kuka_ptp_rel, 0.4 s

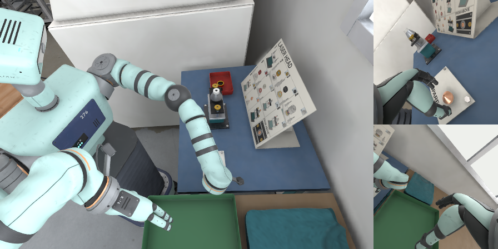R joints 118 71 -77 117 -125 99 -136, 480 -140 351, 0 0 -100, 100 0 0, 81, tips 13 -10 103, 18 89 104, 3 90 105. L joints 96 19 -101 50 -129 130 -60, 547 122 51, 0 1 -100, 48 -88 -1, 54, tips 13 -6 105, 18 -72 105, 3 -73 105. Torso joints 225. Base. Camera 636 -160 801, -32 48 -82, 91 41 -11

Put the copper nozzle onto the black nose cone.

L: PTP_REL {A1 -1.31, A2 -1.02, A3 -0.36, A4 -1.95, A5 -0.25, A6 -1.58, A7 -0.66}
L: GRIP(43.3)
L: SET_thumb({thumb_x 0.1, thumb_y -4.9, thumb_z 0.0})
L: SET_index({index_x 0.3, index_y 6.7, index_z 0.4})
L: SET_middle({middle_x 1.0, middle_y 5.1, middle_z 0.0})
